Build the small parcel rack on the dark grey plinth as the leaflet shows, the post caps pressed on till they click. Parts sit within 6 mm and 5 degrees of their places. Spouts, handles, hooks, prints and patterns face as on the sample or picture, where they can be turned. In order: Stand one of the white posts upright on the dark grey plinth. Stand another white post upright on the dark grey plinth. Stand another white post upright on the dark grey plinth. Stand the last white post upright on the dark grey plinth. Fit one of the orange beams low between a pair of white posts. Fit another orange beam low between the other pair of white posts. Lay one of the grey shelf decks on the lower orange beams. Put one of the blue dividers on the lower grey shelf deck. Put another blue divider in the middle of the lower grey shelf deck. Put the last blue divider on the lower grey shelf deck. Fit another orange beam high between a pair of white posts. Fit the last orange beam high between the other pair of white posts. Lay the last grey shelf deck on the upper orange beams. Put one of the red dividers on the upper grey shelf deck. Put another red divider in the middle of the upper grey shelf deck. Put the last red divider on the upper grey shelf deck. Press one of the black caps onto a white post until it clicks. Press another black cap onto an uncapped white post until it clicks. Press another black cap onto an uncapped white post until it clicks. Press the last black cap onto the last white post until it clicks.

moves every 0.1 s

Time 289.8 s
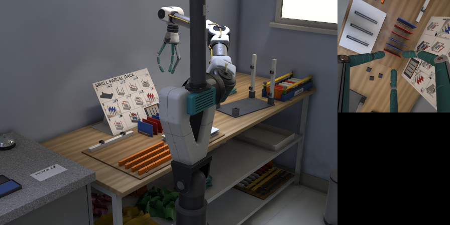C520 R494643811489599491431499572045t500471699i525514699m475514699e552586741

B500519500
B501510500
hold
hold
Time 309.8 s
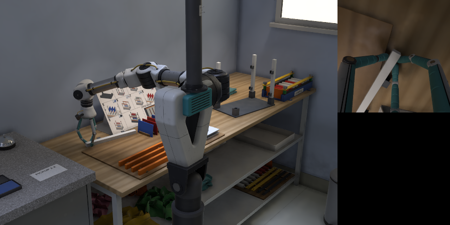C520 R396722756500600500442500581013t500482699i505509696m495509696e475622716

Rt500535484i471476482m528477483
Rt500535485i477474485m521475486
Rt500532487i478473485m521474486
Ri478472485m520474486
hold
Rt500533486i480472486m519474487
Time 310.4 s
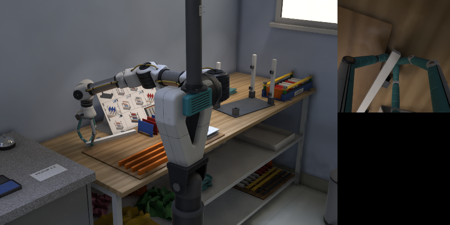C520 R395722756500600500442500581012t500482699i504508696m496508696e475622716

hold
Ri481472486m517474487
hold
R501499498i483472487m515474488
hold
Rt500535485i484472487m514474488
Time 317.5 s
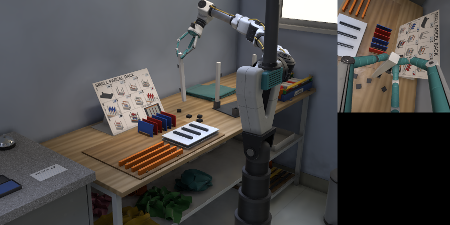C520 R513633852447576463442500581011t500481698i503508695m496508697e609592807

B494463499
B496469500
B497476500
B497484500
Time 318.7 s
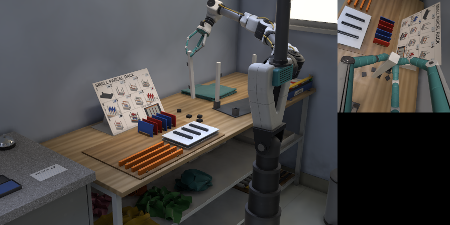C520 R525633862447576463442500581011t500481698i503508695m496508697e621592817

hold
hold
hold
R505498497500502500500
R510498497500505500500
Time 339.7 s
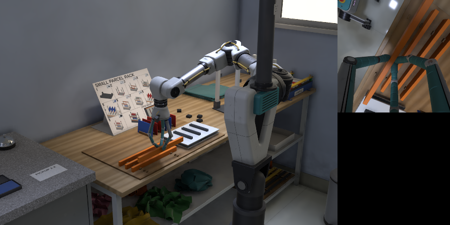C520 R486705706499600500425499566005t500485698i505504696m496504696e568603738

hold
Ri488479491m511478491
hold
B501498500
Ri489479491m510478491 B502492500
B504483500
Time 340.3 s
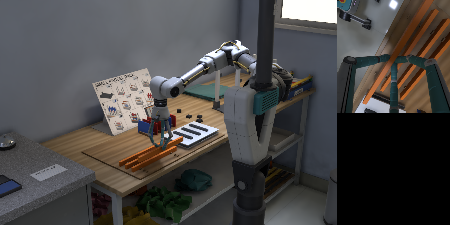C520 R486704707500600500425500566005t500485698i505504696m496503696e568603739

Rt500529488i490479491m509478491 B506472500
B509463500
B511455500
Ri491478491m508479492 B512448500
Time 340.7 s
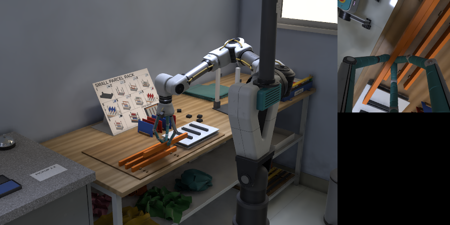C520 R493704721500600500425500566005t500485698i505503696m495503696e576603753

R502499500 B513443500
B515439500
B516436499
B516433499
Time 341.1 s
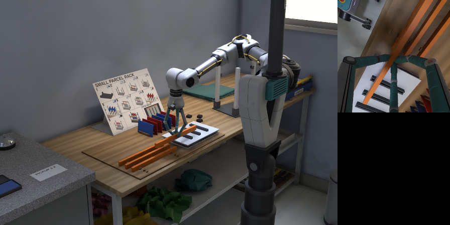C520 R505705745499600500425500566005t500485698i505503696m495503696e588603777

B516432500
B516433500
B515435500
B514439500
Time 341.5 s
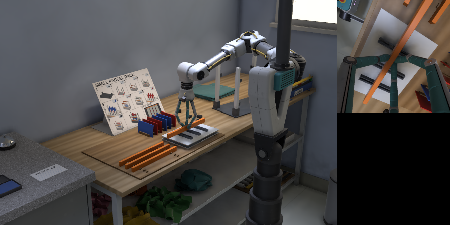C520 R519705772499600500425500566005t500485698i505503696m495503696e601603803

B513443500
B512449499
B511456499
B509464500
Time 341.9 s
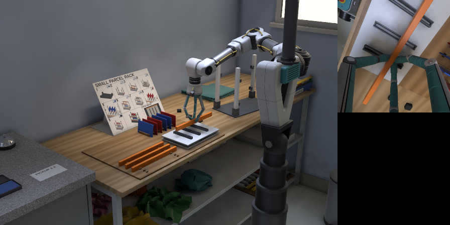C520 R530705793499600500425500566005t500485698i505503696m495503696e611603824

B506473500
B504482500
B502491500
hold
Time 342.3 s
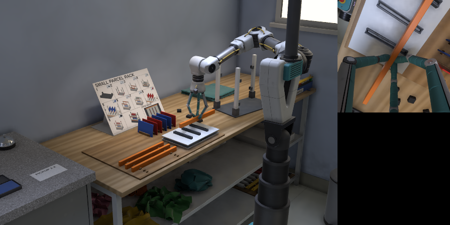C520 R533705801499600500425500566005t500485698i505503696m495503696e614602832

Rt500530487i492479492
hold
hold
hold
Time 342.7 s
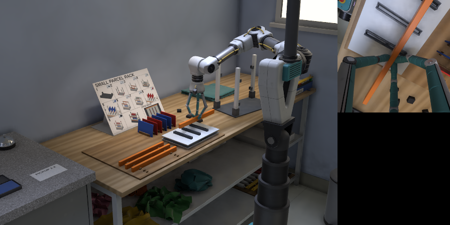C520 R533704800500600500425500566005t500485698i505503696m495503696e614602831

hold
hold
hold
hold
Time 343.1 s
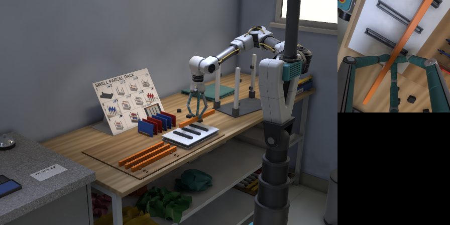C520 R533705801499600500425500566005t500485698i505503696m495503696e615603832

R500492499
R501484499
R504470503
R508460509
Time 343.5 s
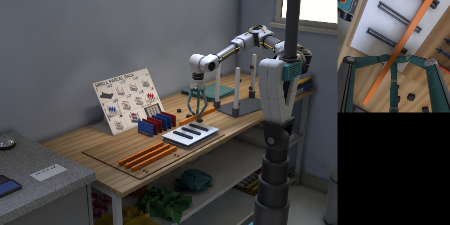C520 R534701801499600500425500566005t500485698i505503696m495503696e616601832

R515453521
R523452531e538479505
R528454539500501500500
R531457543
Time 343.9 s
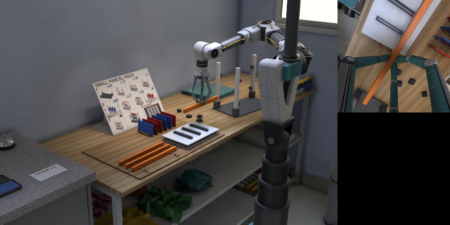C520 R540685810499600500425499567005t500485698i505503696m495503696e628594834

R532461546500501499500
R533463547500501499500
R534464548e541495500
R534465548e539496499
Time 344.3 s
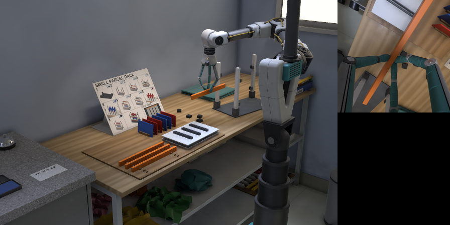C520 R551673827499600500426500567005t500485698i505503696m495503696e643592834

R534466548501501499500e535497498
R534467548e533498497
R535468549e529500497
R536469549500501500500e529499496
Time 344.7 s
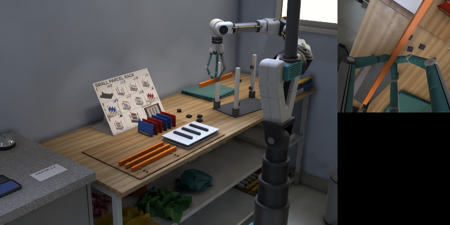C520 R563662844500600500427500568005t500485698i505503696m495503696e654591834

R536470550
R536471550
R536472550501501499500
R536473551
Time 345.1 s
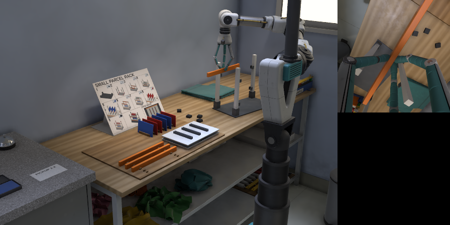C520 R573654859499600499427500569005t500485698i505503696m495503696e662591832

R536474551501502499500
R537476552t500531486m507479493e505497498
R537478552e501496499
R537480552e496495500
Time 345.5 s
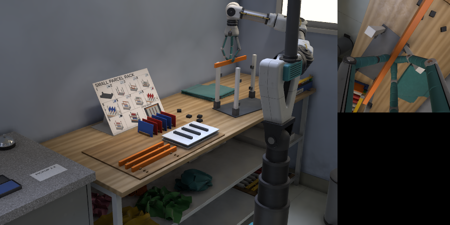C520 R587645880499600499428500570005t500485698i505503696m495503696e665590832

R538482553501501499500e492497501
R538486553e487497502
R537495551e485500503
R533505546501501500500e484501503
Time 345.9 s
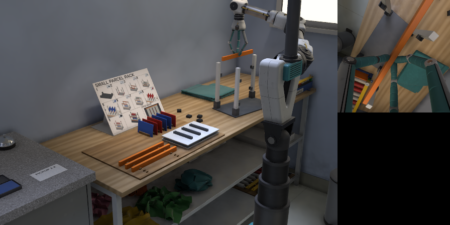C520 R600641898500600499429500570005t500485698i505503696m495503696e662589832

R525520534
R515534520
R508548508
R503558501
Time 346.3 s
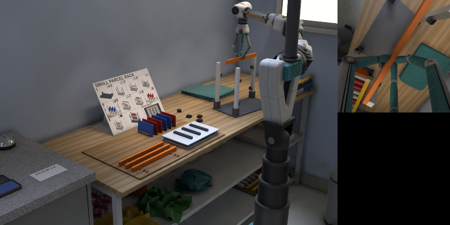C520 R606651908500600500429500571005t500485698i505503696m495503696e660592833

R501564499
R500566498e504522503
R500567498e501522503
R500566497e498519503
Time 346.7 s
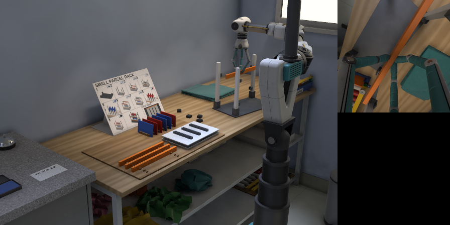C520 R606674908500600500429500571005t500485698i505503696m495503696e663600834

R500563497
R500557498
R501545498
R501531498
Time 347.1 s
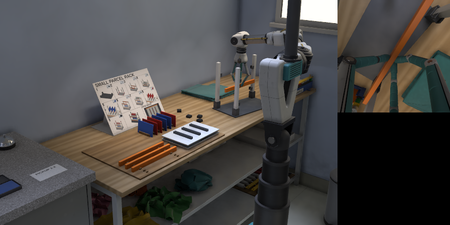C520 R606694908500600500430500571005t500485698i505503696m495503696e662606835

R501516498
hold
hold
hold
hold
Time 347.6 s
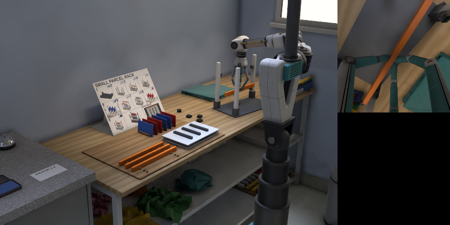C520 R607699908500600500429500571005t500485698i505503696m495503696e662608835

hold
hold
R500497497
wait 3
R498497502
R495498506501500500500
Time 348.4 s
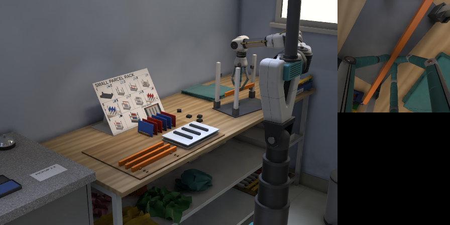C520 R606699908500600500430500571005t500485698i505503696m495503696e662608835

R492498511501501500500
R491498513501503499500
R492497513500505500500
R493498510500506500500
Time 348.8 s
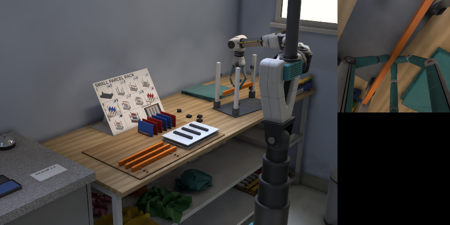C520 R604699913500600501431500573005t500485698i505503696m495503696e655609836

R494498508501506500500
R494499505501506500500
R495503503501505500500
R496508501500504500500
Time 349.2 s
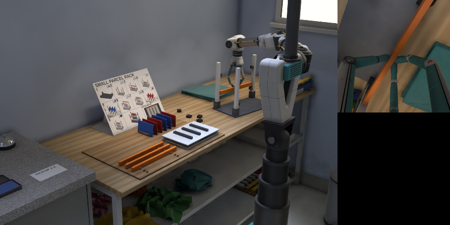C520 R602699916500600501437499577005t500485698i505503696m495503696e650609836

R498511500
R499512499
R500511498
R501509497
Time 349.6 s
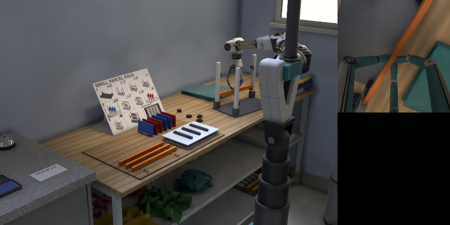C520 R601704917500600501438500579005t500485698i505503696m495503696e647612837

hold
R501501497
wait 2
Rt500516494i495491497m505491497
Rt500501500i499500500m500500501
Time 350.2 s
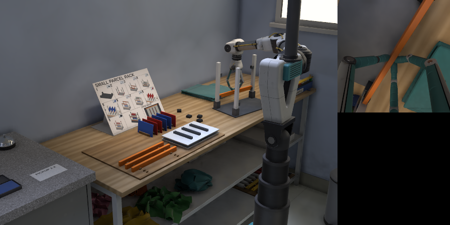C520 R601705916500600501438499579007t500484698i505504697m495504697e647612837

Rt500499500i501500500m499500500
Rt500499500i502500500m498500500
Rt500499500i502500500m498500500
Rt500498500i503501500m497501500
R500499497t500493500i511505501m488505501
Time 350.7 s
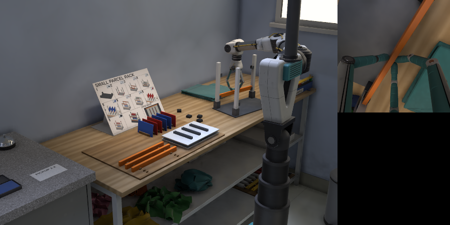C520 R601706916500600501438499579012t500481698i507506697m493506697e647613837

Rt500492501i513506502m486506502
Rt500496501m491505502
Rt500501501
Ri501501501
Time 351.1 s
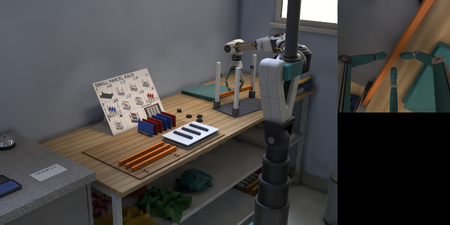C520 R601706916500600501438500579034t500475699i520511699m480512699e647613837

hold
Rm499500500
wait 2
R501491498e494497500
R501481498e494492501
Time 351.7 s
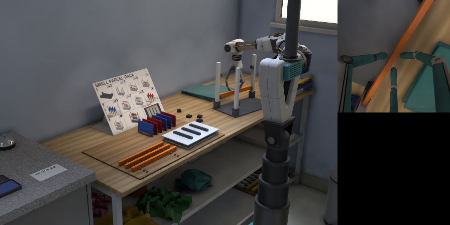C520 R601705916500600501438499579034t500476699i520512699m479512699e647612837

R500465497
R500450496
R499438494
R497432492
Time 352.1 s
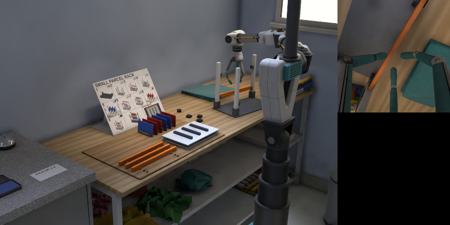C520 R601689916500600501438499579034t500476699i520512699m479512699e650606836

R494430487e502475498
R491430482e502473497
R487432476
R484435471
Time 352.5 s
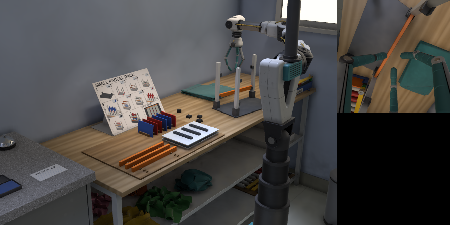C520 R597666910500600501438499579034t500476699i520512699m479512699e653597835

R480441464
R477446459500499500500
R473453453e504483496
R470459448499498500500e501483496
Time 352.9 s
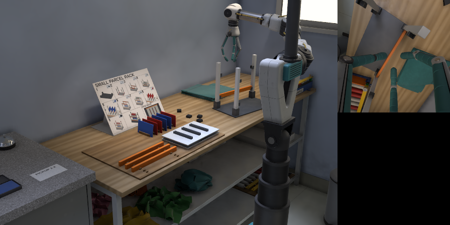C520 R589648897500600502437499578034t500476699i520512699m479512699e656590833

R468467444e499486497
R466474441e498488497
R465480440500499500500e496490498
R464485439500498500500e492491499
